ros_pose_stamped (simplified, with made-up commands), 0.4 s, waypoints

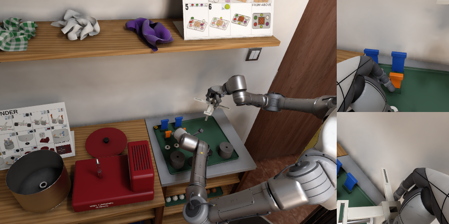R 631 -116 1062, 0 0 -100, 96 -26 0, 18, tips 15 28 133, 18 77 135, 7 48 68, -11 46 60. L 649 50 899, -6 -59 -80, -99 10 0, 25, tips 14 -22 134, 16 -80 136, 7 -47 80, -11 -43 71. Base. Camera 176 842 1915, 46 -58 -67, -74 -67 7
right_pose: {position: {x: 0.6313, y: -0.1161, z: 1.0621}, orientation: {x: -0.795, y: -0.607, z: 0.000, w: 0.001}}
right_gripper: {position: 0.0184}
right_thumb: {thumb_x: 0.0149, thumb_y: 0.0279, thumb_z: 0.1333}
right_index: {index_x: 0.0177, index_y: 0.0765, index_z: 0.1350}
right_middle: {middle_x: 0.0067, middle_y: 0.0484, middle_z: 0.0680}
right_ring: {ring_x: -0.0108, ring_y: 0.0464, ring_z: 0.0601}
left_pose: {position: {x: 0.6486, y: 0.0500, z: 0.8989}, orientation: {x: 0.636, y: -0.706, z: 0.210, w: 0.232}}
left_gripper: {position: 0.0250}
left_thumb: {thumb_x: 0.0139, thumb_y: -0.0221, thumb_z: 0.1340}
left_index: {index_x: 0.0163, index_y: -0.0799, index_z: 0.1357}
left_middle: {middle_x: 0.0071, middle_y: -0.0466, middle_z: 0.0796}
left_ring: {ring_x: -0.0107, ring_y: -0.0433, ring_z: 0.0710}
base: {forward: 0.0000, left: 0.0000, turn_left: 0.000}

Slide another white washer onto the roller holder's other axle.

right_pose: {position: {x: 0.6311, y: -0.1162, z: 1.0627}, orientation: {x: -0.795, y: -0.607, z: 0.000, w: 0.001}}
right_gripper: {position: 0.0035}
right_thumb: {thumb_x: 0.0219, thumb_y: 0.0689, thumb_z: 0.1153}
right_index: {index_x: 0.0229, index_y: 0.0338, index_z: 0.1162}
right_middle: {middle_x: 0.0067, middle_y: 0.0485, middle_z: 0.0680}
right_ring: {ring_x: -0.0108, ring_y: 0.0456, ring_z: 0.0607}
left_pose: {position: {x: 0.6588, y: 0.0696, z: 0.8600}, orientation: {x: 0.605, y: -0.786, z: 0.082, w: 0.101}}
left_thumb: {thumb_x: 0.0137, thumb_y: -0.0222, thumb_z: 0.1340}
left_index: {index_x: 0.0163, index_y: -0.0798, index_z: 0.1356}
left_middle: {middle_x: 0.0071, middle_y: -0.0466, middle_z: 0.0791}
left_ring: {ring_x: -0.0107, ring_y: -0.0433, ring_z: 0.0711}
